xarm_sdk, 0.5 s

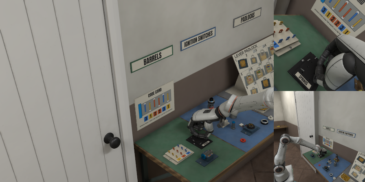R 682 66 10, 15 8 -99, 86 49 17, 0, tips 24 57 154, 27 76 157, 9 62 105, -14 57 93, -30 56 84. Base. Camera -526 939 1144, 79 -36 -49, -45 -89 -8
arm.set_servo_cartesian([682.3, 66.3, 10.3, 170.4, 0.5, 119.5])
arm.set_gripper_position(0)
arm.move_thumb(24.3, 57.0, 154.2)
arm.move_index(26.6, 76.1, 156.6)
arm.move_middle(8.8, 61.9, 104.8)
arm.move_ring(-14.2, 57.3, 93.3)
arm.move_little(-30.3, 55.6, 84.0)
base.move(0.0, 0.0, 0.0)

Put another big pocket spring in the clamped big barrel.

arm.set_servo_cartesian([683.0, 65.7, 11.4, 170.3, 0.5, 119.5])
arm.set_gripper_position(1)
arm.move_thumb(24.4, 60.3, 153.1)
arm.move_index(26.7, 73.6, 155.5)
arm.move_middle(9.0, 61.9, 96.6)
arm.move_ring(-14.1, 58.0, 86.2)
arm.move_little(-30.0, 56.7, 78.0)
base.move(0.1, -0.1, 0.0)
